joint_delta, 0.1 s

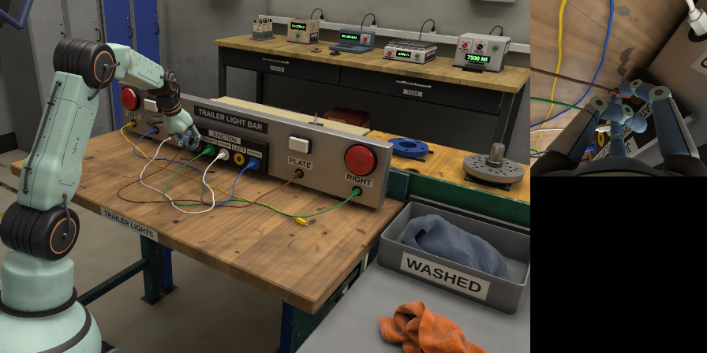R joints -16 11 92 -15 43 26, 565 124 918, 39 -1 -92, 92 -4 40, 19, tips 0 28 100, 11 3 142, -12 3 143. Torso joints 93. Base. Camera -487 -884 1485, 76 50 -42, 57 -82 4

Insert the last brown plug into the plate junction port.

R499507494496501510485t500500500i485497492m512500495 B500500500
